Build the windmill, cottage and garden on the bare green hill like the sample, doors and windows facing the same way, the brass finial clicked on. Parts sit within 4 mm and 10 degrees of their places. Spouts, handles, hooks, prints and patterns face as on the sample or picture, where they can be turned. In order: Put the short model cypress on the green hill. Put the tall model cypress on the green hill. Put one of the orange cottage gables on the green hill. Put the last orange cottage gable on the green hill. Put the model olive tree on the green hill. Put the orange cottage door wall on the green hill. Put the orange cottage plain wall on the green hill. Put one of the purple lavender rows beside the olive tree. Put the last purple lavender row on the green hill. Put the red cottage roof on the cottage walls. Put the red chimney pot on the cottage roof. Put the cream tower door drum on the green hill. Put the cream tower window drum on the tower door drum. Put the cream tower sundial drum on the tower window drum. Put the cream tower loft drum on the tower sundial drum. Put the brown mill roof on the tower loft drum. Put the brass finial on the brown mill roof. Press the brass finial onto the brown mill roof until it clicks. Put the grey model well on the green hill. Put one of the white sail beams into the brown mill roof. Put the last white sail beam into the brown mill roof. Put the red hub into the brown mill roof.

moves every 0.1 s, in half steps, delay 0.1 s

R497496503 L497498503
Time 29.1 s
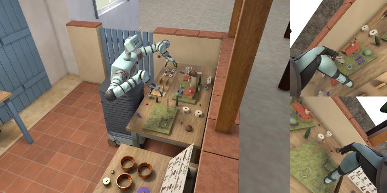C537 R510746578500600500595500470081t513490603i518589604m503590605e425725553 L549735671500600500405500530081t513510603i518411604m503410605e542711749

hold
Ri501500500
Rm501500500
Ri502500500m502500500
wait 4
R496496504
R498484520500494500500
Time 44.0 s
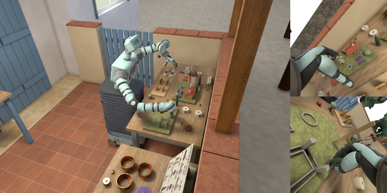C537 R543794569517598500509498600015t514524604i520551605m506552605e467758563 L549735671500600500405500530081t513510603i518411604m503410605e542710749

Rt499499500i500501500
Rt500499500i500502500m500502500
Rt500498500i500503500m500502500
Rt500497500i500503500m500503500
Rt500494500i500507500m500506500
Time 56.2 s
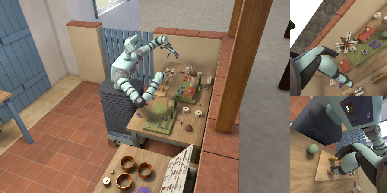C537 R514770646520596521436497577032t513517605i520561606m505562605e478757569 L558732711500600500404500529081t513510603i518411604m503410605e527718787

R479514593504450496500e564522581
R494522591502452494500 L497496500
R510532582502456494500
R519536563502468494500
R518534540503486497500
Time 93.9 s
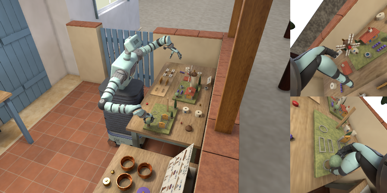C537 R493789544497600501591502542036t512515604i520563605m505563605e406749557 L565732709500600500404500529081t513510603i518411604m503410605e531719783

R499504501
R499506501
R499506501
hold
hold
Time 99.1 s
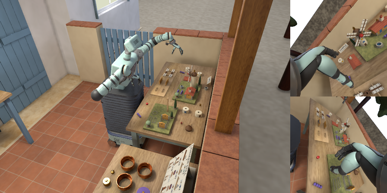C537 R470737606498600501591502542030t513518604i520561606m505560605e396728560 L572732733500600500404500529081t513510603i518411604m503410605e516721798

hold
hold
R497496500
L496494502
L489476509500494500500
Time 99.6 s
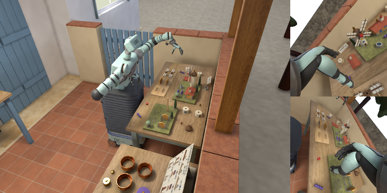C537 R469736608497600501591502542030t513518604i520561606m505560605e397727559 L572732733500600500404500529081t513510603i518411604m503410605e516721798

L477460520500486500500
L457464537500476500500
L441478552500468500500
L433490561500464500500
L430500564500464500500
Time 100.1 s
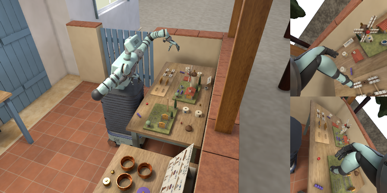C537 R469736608497600501591502542030t513518604i520561606m505560605e397727559 L562725742500600500400500509081t513510603i518411604m503410605e505711803

L430506561501464501500
L430510561501464501500
L433512561500462500500e393478491
L433512563500462500500e415508502
L433512563500466503500e427526507
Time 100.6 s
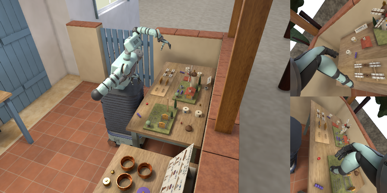C537 R469736607497600502591502542030t513518604i520561606m505560605e397727559 L544728759501600500404501473081t513510603i518411604m503410605e467693803

L436512560500470503500e437536508
L448510547501478501500e454542510
L462506533503488500500e477546517
L481502518e497532513
Le506508505
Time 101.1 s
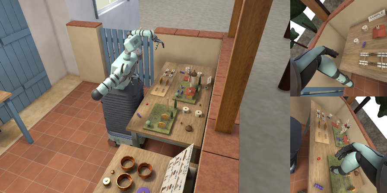C537 R469736607497600501591502542030t513518604i520561606m505560605e398727559 L530732772501600499411501454081t513510603i518411604m503410605e451704806

L499496501501500501500
hold
hold
hold
hold
R500498500501502499500
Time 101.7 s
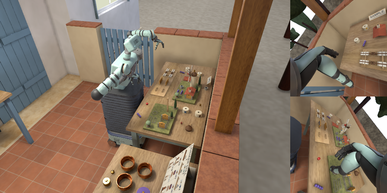C537 R469736607497600501591502542030t513518604i520561606m505560605e397727559 L530732772500600500411500454081t513510603i518411604m503410605e451705807

R503498500506504500500e505510497
R504498498508506500500
R507496495513508498500e507524495
R511496497517512496500e512536492
R515498495521514497500e512534495
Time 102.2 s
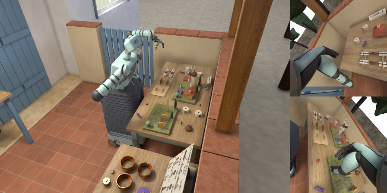C537 R471736607498600508593498537030t513518604i520561606m505560605e398730559 L530732773500600500411500454081t513510603i518411604m503410605e451705807

R520498496524512500500e518538492 Le501500499
R523498499527512500500e526546491
R527498503530514500500e535550491
R533496508534512501500e543554490
R539496513537510503500e555552493
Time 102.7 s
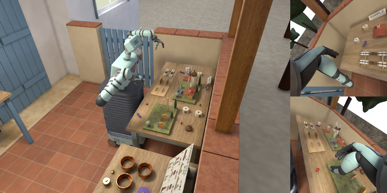C537 R477736607502595532597490524030t513518604i520561606m505560605e405742556 L530732772500600500411500454081t513510603i518411604m503410605e451705807

R544496520537506506500e568552493
R548494530536504508500e580548494
R552490541536500511500e593542497
R554488553533496514500e605534502
R554486569529492518500e615522509
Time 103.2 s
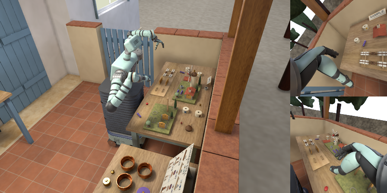C537 R491734615497577563598491516030t513518604i520561606m505560605e425755554 L530732772500600500411500454081t513510603i518411604m503410605e451705807

R550484585524488521500e623508515
R544482598517486523500e629492524
R536484610508486524500e629476532
R528488619500486524500e627460538
R517494622491486522500e620444548
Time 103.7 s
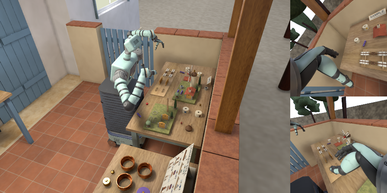C537 R504731640473561575596509527030t513518604i520561606m505560605e460754559 L530732772500600500411500454081t513510603i518411604m503410605e451705807

R506504623484488521500e609428555
R496514619476494518500e597414562
R491526610468498515500e583404569
R487536596462504509500e567398573
R489544579459508504500e551394575
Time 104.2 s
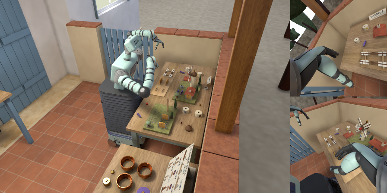C537 R506734672454566559589534532030t513518604i520561606m505560605e490732575 L530732773500600500411500454081t513510603i518411604m503410605e451705807

R495550560459512498500e534394576
R502554540458518493500e519396575
R510550522458520487500e506400575 Le506498500
R519546506461522484500e496408574
R526538491463524481500e486414570
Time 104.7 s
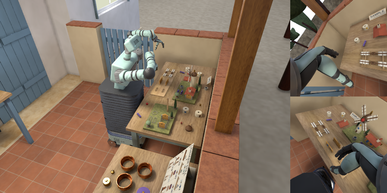C537 R507750687461586533592540504030t513518604i520561606m505560605e498703596 L530732773500600500411500454081t513510603i518411604m503410605e451705807

R533528481467524476500e478422564
R535518475472522475500e475432558
R534508471475520477500e473442551
R532500470479518479500e473452546
R531496471483516480500e475462540
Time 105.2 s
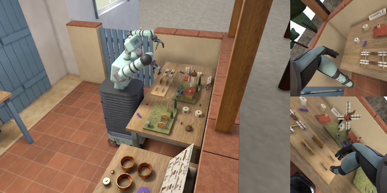C537 R517758681484598511595518474030t513518604i520561606m505560605e493682613 L530732773500600500411500454081t513510603i518411604m503410605e451705807

R525492474486512482500e478470531
R517492481491508486500e484478524
R509492487495506490500
R502494494497504495500
hold
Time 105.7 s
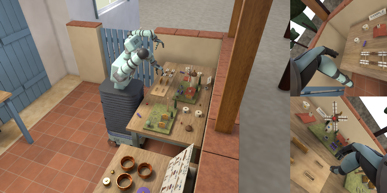C537 R524757675499600501593501463030t513518604i520561606m505560605e487674620 L530732773500600500411500454081t513510603i518411604m503410605e451705807

R499498499
hold
hold
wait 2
R496498496
hold
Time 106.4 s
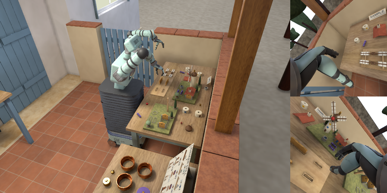C537 R524757675500600500593500462030t513518604i520561606m505560605e487674621 L530732773500600500411500454081t513510603i518411604m503410605e451705807

hold
hold
Re512516489
Re536546468
Re553572459
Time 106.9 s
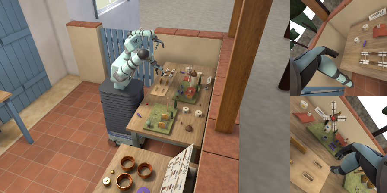C537 R524757674500600500593500462030t513518604i520561606m505560605e488676620 L530732773500600500411500454081t513510603i518411604m503410605e451705807

Re554584460
Re550590467
R496498499e547596477
Re540596485
R496498502e532588494
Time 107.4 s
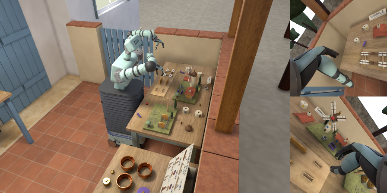C537 R524757674500600500593500462030t513518604i520561606m505560605e501698610 L530732773500600500411500454081t513510603i518411604m503410605e451705807

R499506516e524560516
R503514532e518534534
R505522555
R505528569
R506534578e514534577
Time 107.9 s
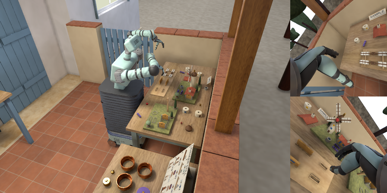C537 R525761684500600500593500462030t513518604i520561606m505560605e508712616 L530732773500600500411500454081t513510603i518411604m503410605e451705807

R506536580e510542579
R507540579e505546579
R507546573e500554572
R505554563
R503556548
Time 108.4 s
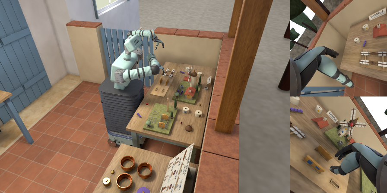C537 R528773705499600499592500462030t513518604i520561606m505560605e510722638 L530732773500600500411500454081t513510603i518411604m503410605e451705807

R502548528e495536530
R499538510
R497520503
hold
hold
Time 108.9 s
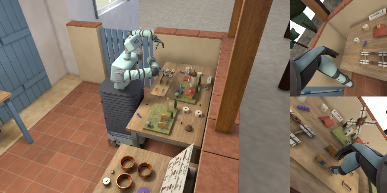C537 R529784711500600500593500462030t513518604i520561606m505560605e509731646 L530732773500600500411500454081t513510603i518411604m503410605e451705807

R497516497t500501500i500499499m500499500e500504500
R498534496t500502500i500497499m500497500e500504503
R500534497i500497499m500499499e499502504
R500528497t500506499i500496499m500497499e499506504
R499522499t500503500i500497500m500497500e499506504
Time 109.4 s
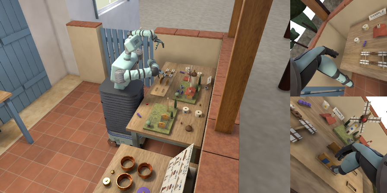C537 R530791711500600500593500462026t513520604i520558605m505559605e509731646 L530732773500600500411500454081t513510603i518411604m503410605e451705807

R497516500i500500501m500499500e498504506
R497506497t500506499i500498500m500497499e499502504
R497500497t500499500i500501500m500501500e500502500
Rt500503500i500498500m500498500
Rt500498501m500500501
Rt500502501i500496501m500496501
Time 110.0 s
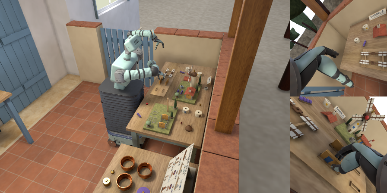C537 R529795711500600500593500462020t513524604i520556605m505556605e509732647 L530732773500600500411500454081t513510603i518411604m503410605e451705807

Rt500503500i500495500
Rt500504500i500494500m500495500
Rt500504500i500493500m500495500
Rt500504500m500495500
Rt499504500i500494500m500495500
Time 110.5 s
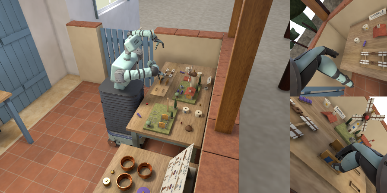C537 R530794711500600500593500462010t513528604i520549606m505551605e509732647 L530732773500600500411500454081t513510603i518411604m503410605e451705807

Rt499504500i500494499m500495500
Rt500499500i500498499m500494500
Rt500504499i499496499m500499499
Rt501511496i499494498m500498497
Rt502517494i498492497m500496496
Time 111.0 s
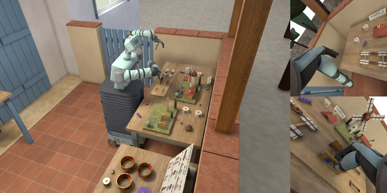C537 R530794711500600500593500462005t513528605i520545606m505545606e509732647 L530732773500600500411500454081t513510603i518411604m503410605e451705807

R499496499t502517494m500494497
R497486500i497491496
R496474499
R497464497m499494497
R499460499
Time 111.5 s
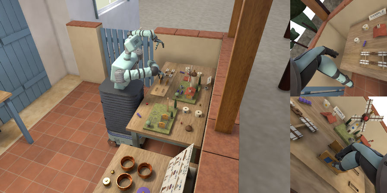C537 R529792711500600500593500462002t513531604i520545606m506546605e509730647 L530732773500600500411500454081t513510603i518411604m503410605e451705807

R499474499
hold
hold
R497496500
R497492497
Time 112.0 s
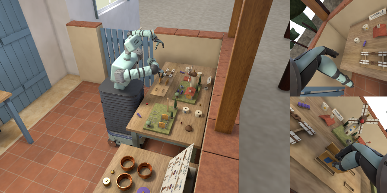C537 R530787711500600500593500462002t513531604i520545606m506546605e509726646 L530732773500600500411500454081t513510603i518411604m503410605e451705807

R497474492
R496452480
R495434463
R494422447
R493422432e494428438
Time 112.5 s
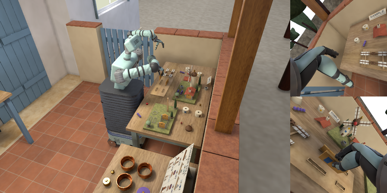C537 R529776705500600501593500462002t513531604i520545606m506546605e509719642 L530732773500600500411500454081t513510603i518411604m503410605e451705807

R494428422e489432426
R492434415e487450419
R492440410
R493448405
R492452404
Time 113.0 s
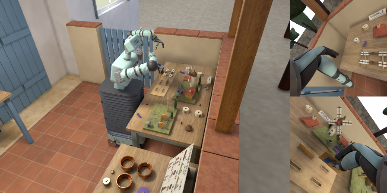C537 R527758682500600501593500462002t513531604i520545606m506546605e505702620 L530732773500600500411500454081t513510603i518411604m503410605e451705807

R491460401e467490404
R493464400e463502400
R493470397e455506401
R491474396e446510404
R491478396e442522406
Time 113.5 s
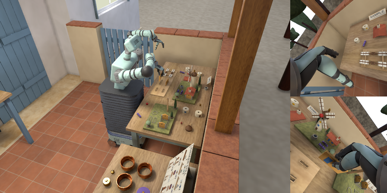C537 R525748655500600501593500462002t513531604i520545606m506546605e494699592 L530732773500600500411500454081t513510603i518411604m503410605e451705807

R492484394
R492488391
R491492393e422540420
R491496396e421548427
R491502396
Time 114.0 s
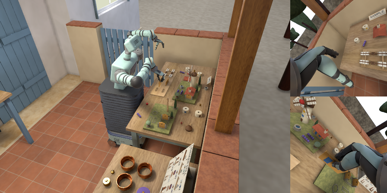C537 R523745626500600501593500463002t513531604i520545606m506546605e474707567 L530732773500600500411500454081t513510603i518411604m503410605e451705807

R492506394
R493508397i499492497
R491514399
R491518399
R493524400499500499500
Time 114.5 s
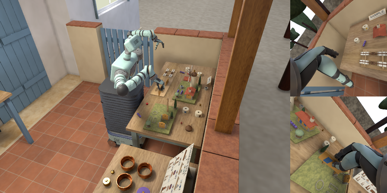C537 R521749597500600501593500462002t513531604i521545606m506546605e448715555 L530732773500600500411500454081t513510603i518411604m503410605e451705807

R493528403
R492534404
R492540407
R493548411
R494556417
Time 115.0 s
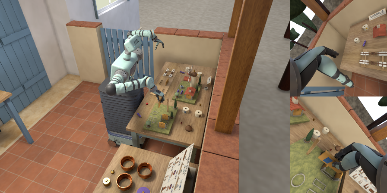C537 R519759569500600501593500462002t513531604i521545606m506546605e427713555 L530732772500600500411500454081t513510603i518411604m503410605e451705807

R494562428
R495564439
R495556461
R496542480
R498520493
